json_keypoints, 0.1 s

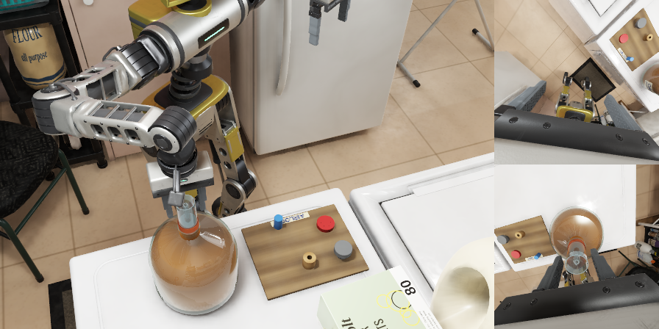R 423 -440 278, 0 0 -100, -57 -82 0, 52. L 395 83 393, 0 0 -100, 0 -100 0, 110. Camera 903 -835 1085, -42 51 -75, 78 63 -1
{"right": {"points": [423.5, -440.3, 397.9, 443.8, -410.4, 277.9, 402.4, -469.5, 277.9]}, "left": {"points": [395.4, 82.4, 512.8, 395.3, 17.5, 392.8, 395.4, 147.5, 392.9]}}

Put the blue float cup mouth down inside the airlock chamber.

{"right": {"points": [424.6, -435.3, 429.9, 444.9, -405.4, 309.9, 403.5, -464.6, 309.9]}, "left": {"points": [395.0, 83.1, 512.8, 394.9, 18.1, 392.8, 395.0, 148.1, 392.8]}}
